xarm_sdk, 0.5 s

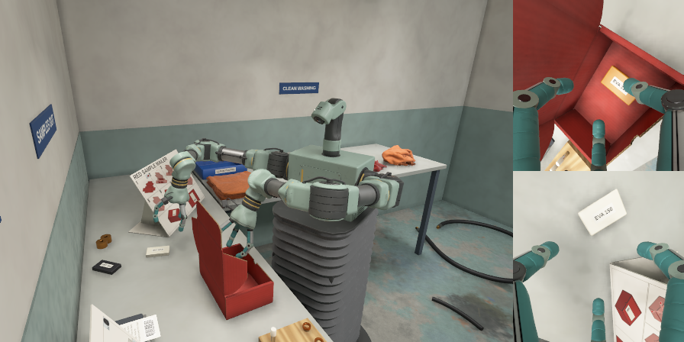R 421 -459 110, 17 -14 -98, -15 -98 12, 106, tips 0 -62 147, 53 30 147, -52 30 147. L 438 -140 128, 46 -19 -86, -74 -62 -26, 71, tips 0 43 146, 37 -22 146, -38 -21 146. Base. Camera 1073 474 701, -74 -59 -33, -63 78 2
right.set_servo_cartesian([421.2, -458.6, 109.8, 173.1, -10.7, -7.1])
right.set_gripper_position(634)
right.move_thumb(0.0, -62.1, 146.7)
right.move_index(52.8, 30.2, 146.6)
right.move_middle(-52.1, 30.0, 146.5)
left.set_servo_cartesian([438.1, -139.7, 127.7, -163.4, -25.6, -57.1])
left.set_gripper_position(422)
left.move_thumb(0.0, 43.2, 146.3)
left.move_index(37.4, -21.8, 146.4)
left.move_middle(-37.8, -21.1, 146.1)
base.move(0.0, 0.0, 0.0)

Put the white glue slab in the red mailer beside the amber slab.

right.set_servo_cartesian([469.6, -473.7, 87.1, 173.0, -10.9, -7.1])
right.set_gripper_position(536)
right.move_thumb(0.0, -54.2, 146.7)
right.move_index(45.2, 25.9, 146.5)
right.move_middle(-44.3, 25.5, 146.5)
left.set_servo_cartesian([438.0, -139.6, 127.8, -163.4, -25.6, -57.1])
left.set_gripper_position(423)
left.move_thumb(0.0, 43.1, 146.3)
left.move_index(37.7, -21.9, 146.5)
left.move_middle(-38.2, -21.4, 146.1)
base.move(0.0, 0.1, 0.0)
